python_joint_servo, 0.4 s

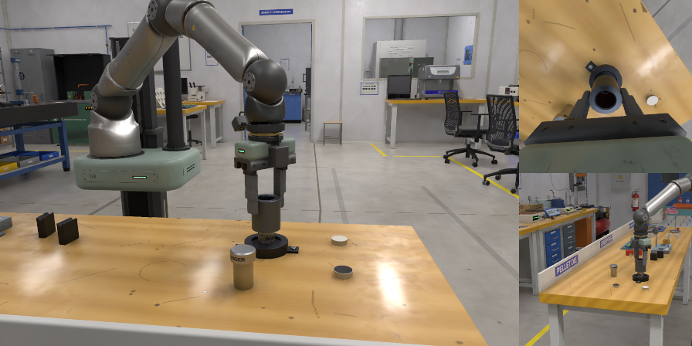R joints -55 53 -7 69 6 59 -1, 450 506 93, 0 -1 -100, -75 66 0, 54. Torso joints 520. Base. Camera 1182 603 315, -97 -14 -21, -14 99 -1
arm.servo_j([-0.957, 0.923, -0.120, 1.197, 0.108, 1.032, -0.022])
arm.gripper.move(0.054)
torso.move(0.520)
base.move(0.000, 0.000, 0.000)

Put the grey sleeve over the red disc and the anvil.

arm.servo_j([-0.956, 0.933, -0.118, 1.203, 0.108, 1.016, -0.023])
arm.gripper.move(0.044)
